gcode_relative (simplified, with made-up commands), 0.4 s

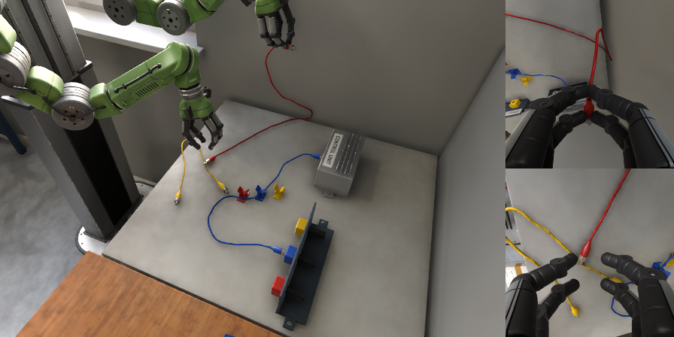R 444 5 77, 26 -12 -96, 96 10 25, 28, tips 19 -22 147, 18 22 147, -18 21 147, -18 -22 147. L 583 236 314, 34 3 -94, 22 97 11, 0, tips 18 3 146, 18 -6 146, -18 -10 145, -18 8 145. Base. Camera 853 -641 773, -25 63 -73, 92 38 1

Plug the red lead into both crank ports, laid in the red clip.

T1 G91 G1 X12.3 Y11.7 Z-33.8 A5.5 B11.1 C-10.2 S15.4
T1 M100 (thumb) 0.0 0.0 1.1
T1 M100 (index) 0.0 0.8 0.7
T1 M100 (middle) 0.0 2.5 0.7
T1 M100 (ring) 0.0 -0.8 0.7
T2 G91 G1 X0.2 Y0.0 Z-0.1 A0.0 B0.0 C0.0 S0.4
